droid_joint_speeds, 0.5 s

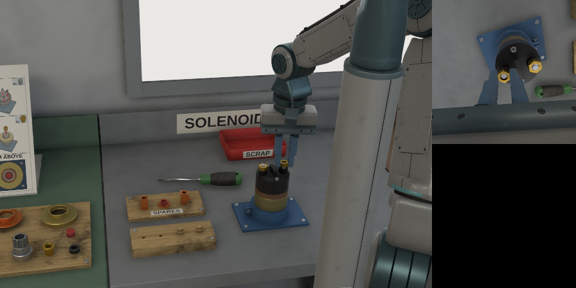R joints 26 22 47 112 -20 54 -145, 491 99 140, 0 0 -100, 6 100 0, 16. Torso joints 496. Base. Camera -545 326 730, 88 -7 -47, -6 -100 3

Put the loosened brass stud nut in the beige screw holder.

[-0.04, -0.01, -0.05, 0.00, 0.02, -0.01, 0.16, 0.75, 0.000, 0.000, 0.000, 0.000]
